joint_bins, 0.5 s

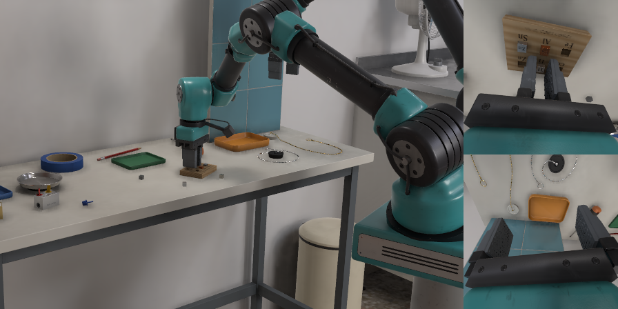R joints -1 31 96 -24 56 15, 636 -337 242, 0 0 -100, 0 100 0, 94. L joints -21 68 73 -25 49 47, 730 -18 28, 0 0 -100, -14 99 0, 16. Camera -407 1624 622, 50 -82 -27, -85 -53 4

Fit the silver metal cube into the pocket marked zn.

128 128 128 128 128 128 255 125 124 131 129 130 130 43
